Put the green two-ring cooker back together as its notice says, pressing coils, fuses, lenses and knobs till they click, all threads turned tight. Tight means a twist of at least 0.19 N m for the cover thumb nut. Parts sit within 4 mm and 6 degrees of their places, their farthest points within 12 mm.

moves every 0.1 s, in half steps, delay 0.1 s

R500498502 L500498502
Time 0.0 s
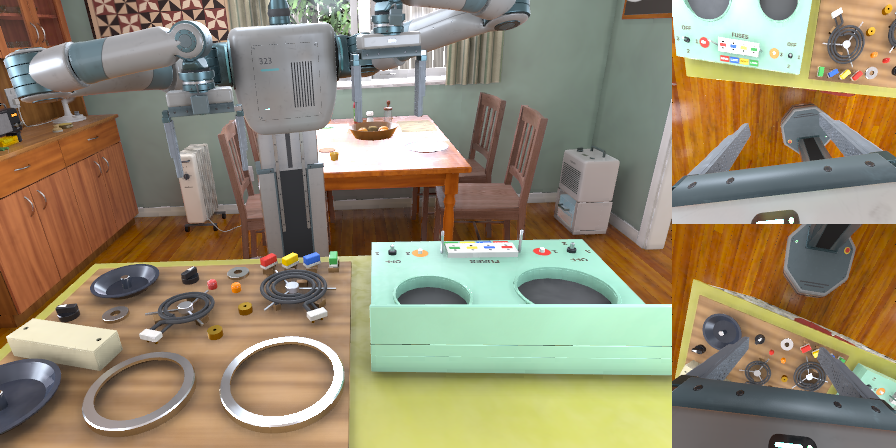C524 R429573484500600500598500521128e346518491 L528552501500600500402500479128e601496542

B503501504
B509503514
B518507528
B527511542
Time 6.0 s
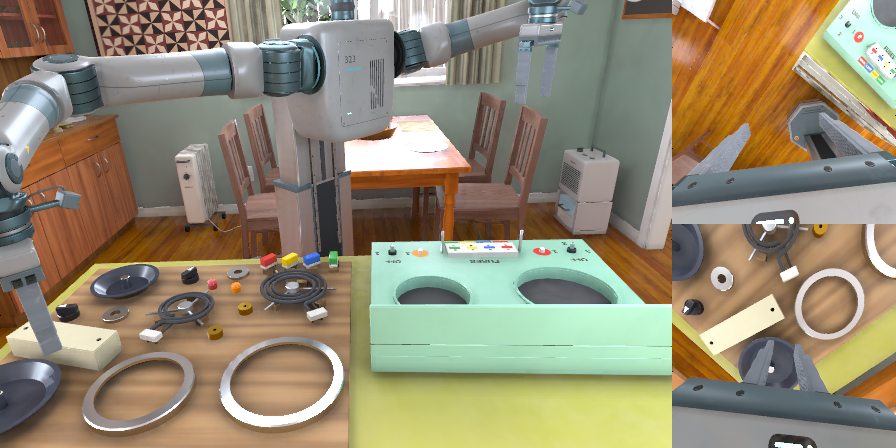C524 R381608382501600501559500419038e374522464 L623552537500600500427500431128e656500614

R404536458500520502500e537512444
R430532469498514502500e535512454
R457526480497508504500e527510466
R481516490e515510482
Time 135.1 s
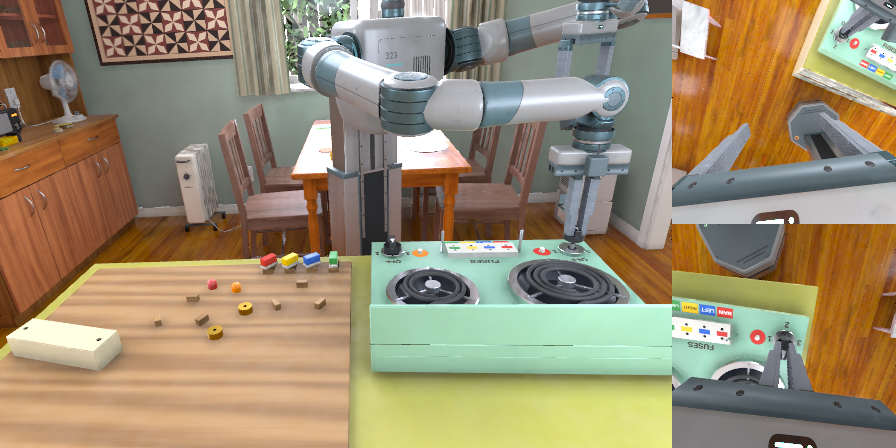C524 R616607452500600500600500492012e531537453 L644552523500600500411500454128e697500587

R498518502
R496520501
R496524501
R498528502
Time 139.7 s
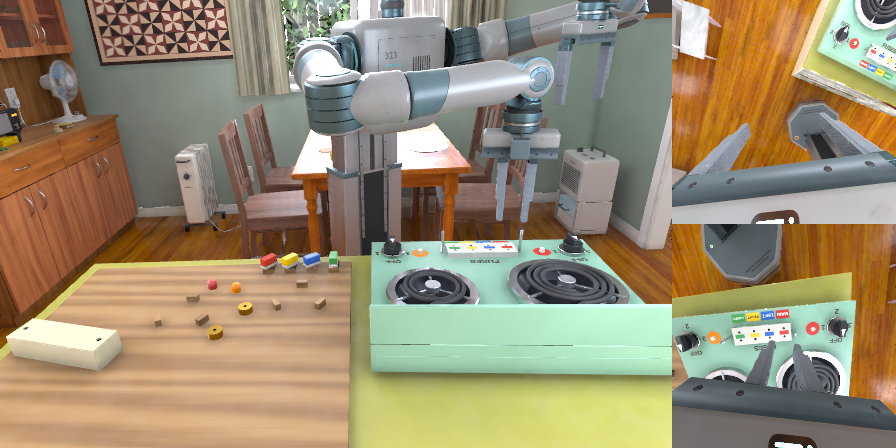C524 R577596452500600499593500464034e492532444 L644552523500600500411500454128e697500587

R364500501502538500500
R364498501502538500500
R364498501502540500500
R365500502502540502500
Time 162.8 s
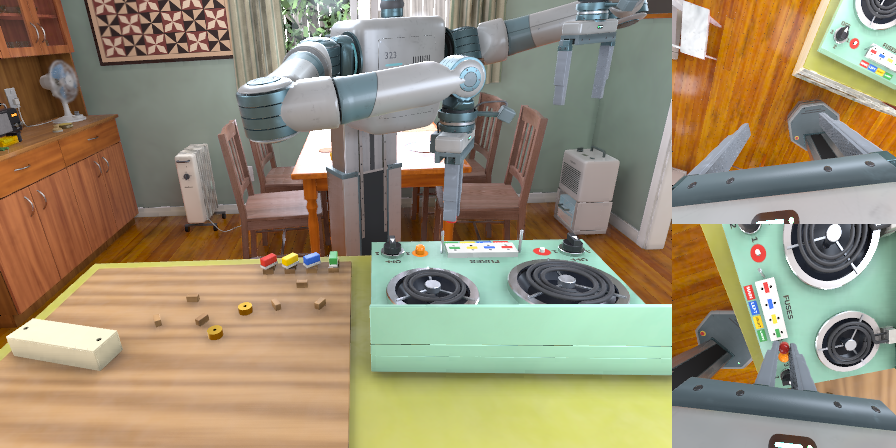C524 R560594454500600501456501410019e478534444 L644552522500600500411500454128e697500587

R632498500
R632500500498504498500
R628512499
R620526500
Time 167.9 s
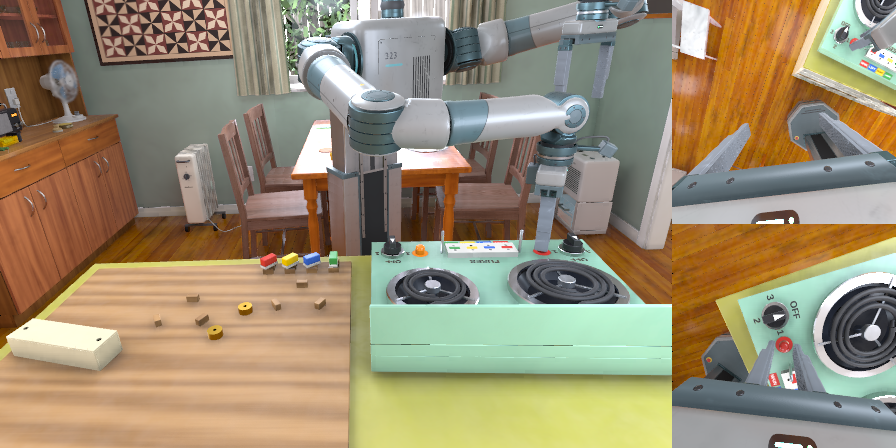C524 R601612454500600500453500412034e516543449 L644552523500600500411500454128e697500587

hold
R498498502500500500466
hold
hold
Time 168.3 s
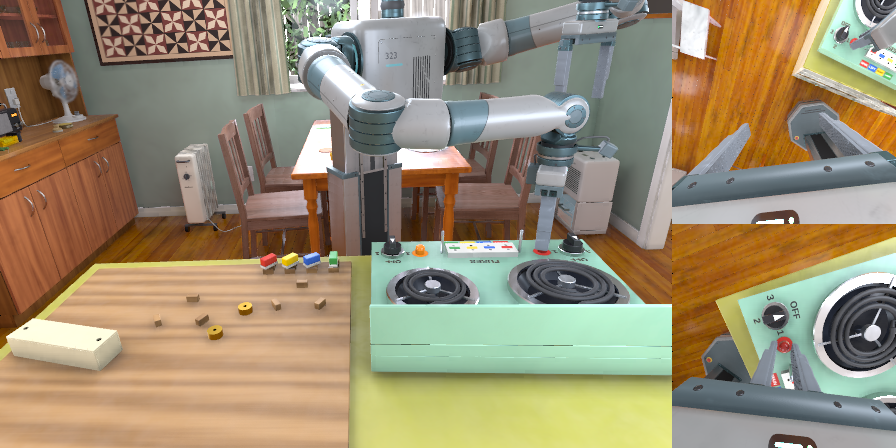C524 R601612454500600500453500412018e516543449 L644552523500600500411500454128e697500587

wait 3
R498510502
R498524502
R498538502
R498550500
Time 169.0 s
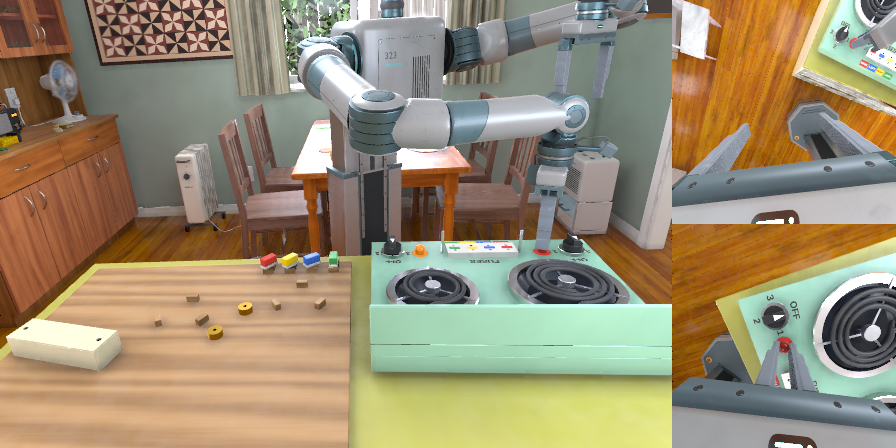C524 R601612454500600500452500412018e516543449 L643551523500600500411500454128e697500587

R496552499
R496552499502500500500
hold
hold
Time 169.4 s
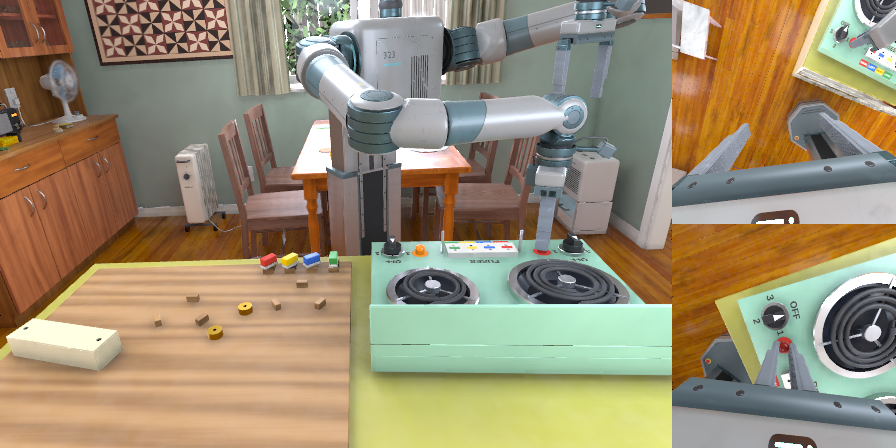C524 R601613454501600500453500412018e516544449 L643551523500600500411500454128e697500586

hold
R498524502500500500530
R498502502
R498490500
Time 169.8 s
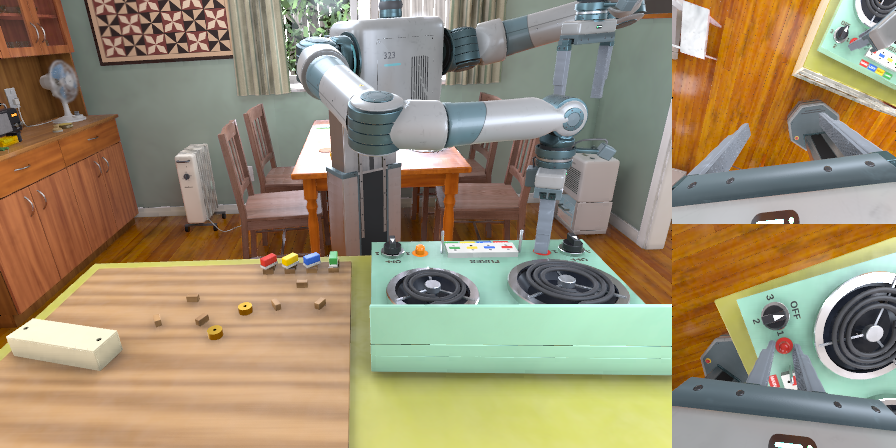C524 R601615454500600500453500412048e516545449 L644552522500600500411500454128e697500587

R496472501
R493472507500500500500
R495466505
R498448502
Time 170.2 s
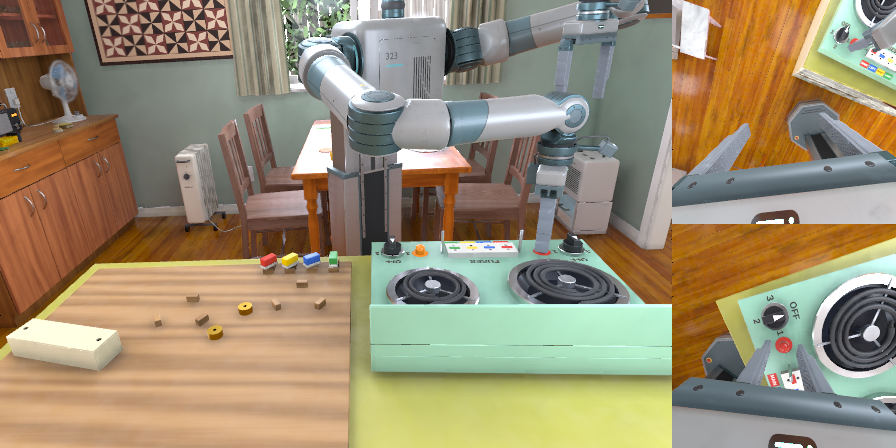C524 R601610454500600500453500412048e516542449 L644551523500600500411500454128e697500587

R500430500
R498414500
R498410502
R496426501
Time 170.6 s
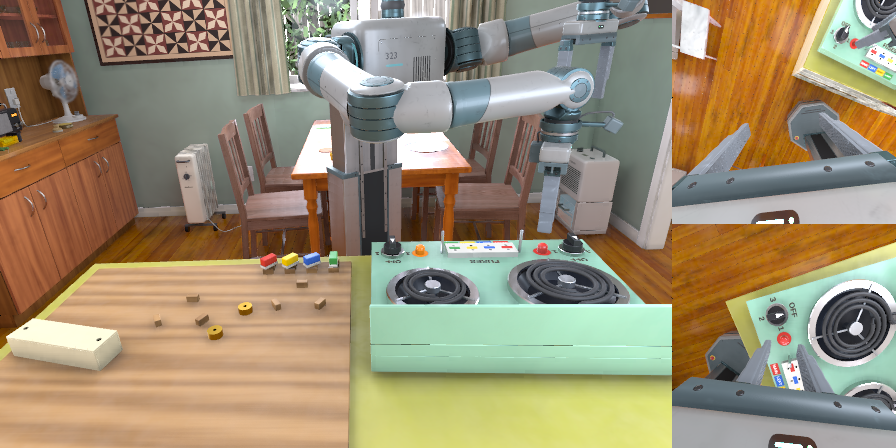C524 R601597454500600500453500412048e516535448 L644552522500600500411500454128e697500587

R495448503
R496474501
hold
hold
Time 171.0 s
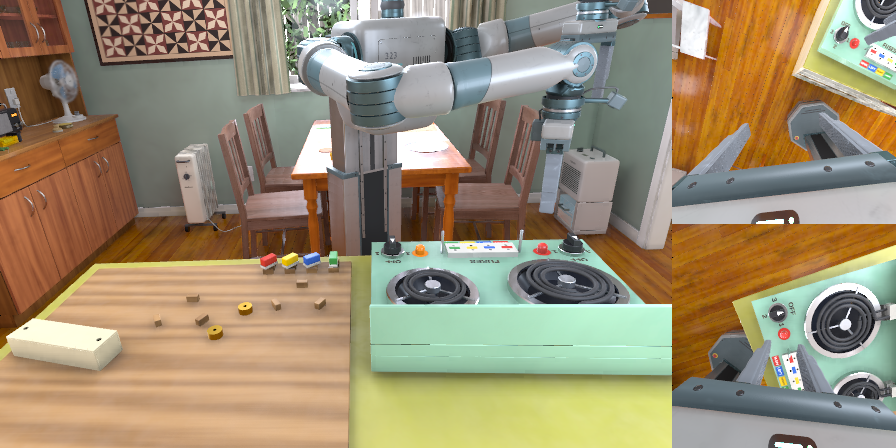C524 R601591454500600500453501412048e516531447 L644552523500600500411500454128e697500587

R498498502
hold
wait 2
B497497500
B487490501
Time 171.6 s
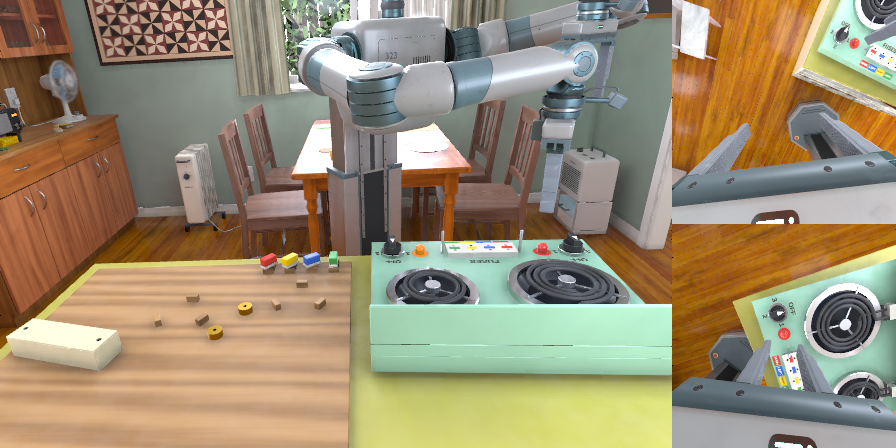C524 R601590454500600500453501412048e516531448 L644552523500600500411500454128e696500587

B474481501
B465472502
B462466504
B466468505
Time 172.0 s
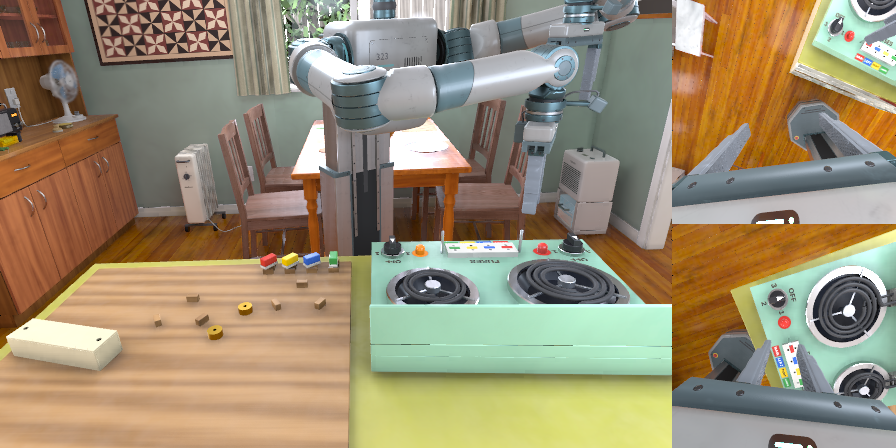C524 R588591461500600501453501412048e500531455 L631552529500600500411500454128e681499596

B472478500
B485490498
hold
hold
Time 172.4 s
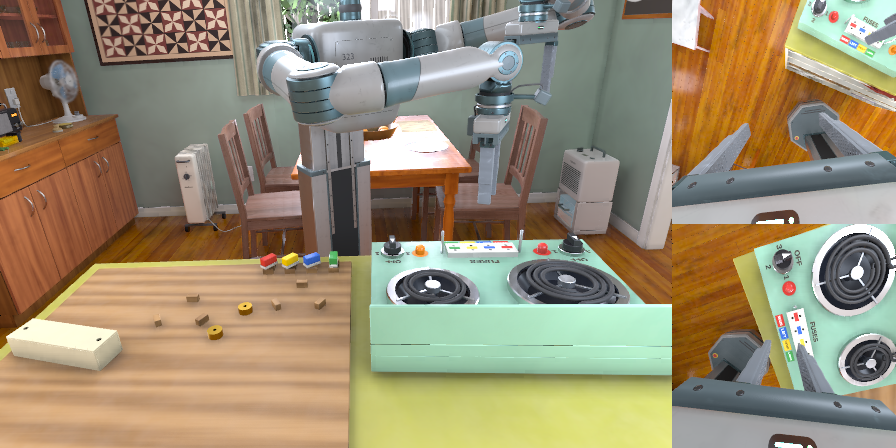C524 R575590466501600500453501412048e492531459 L617551534501600500412501453128e671500599

hold
hold
hold
hold
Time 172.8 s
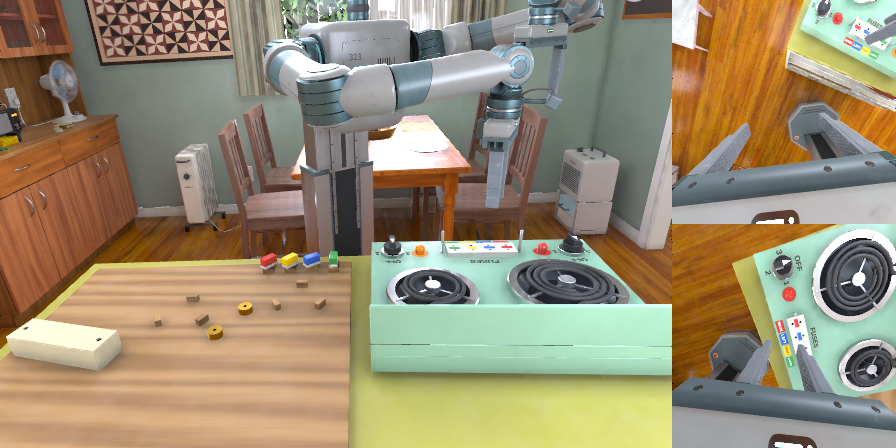C524 R578591466500600500453500412048e492531459 L620552535500600500412500453128e672500599

hold
hold
hold
hold
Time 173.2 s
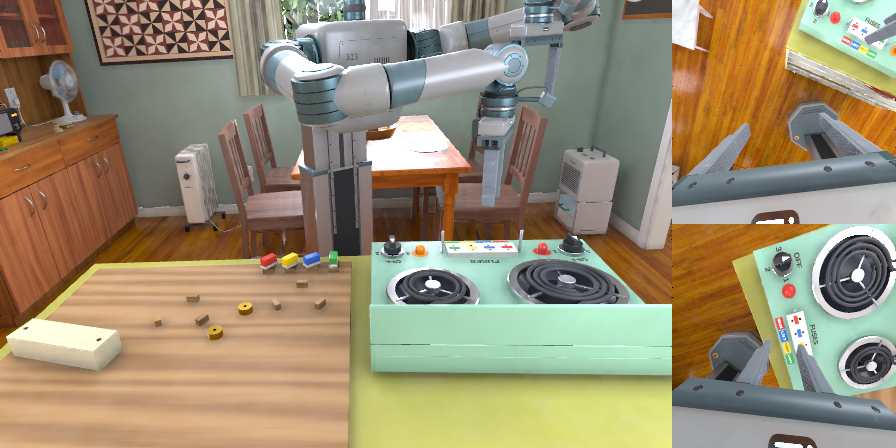C524 R577591466500600501453501412048e492531459 L619552534500600500412500453128e672500599

hold
hold
R484500501
R467504502
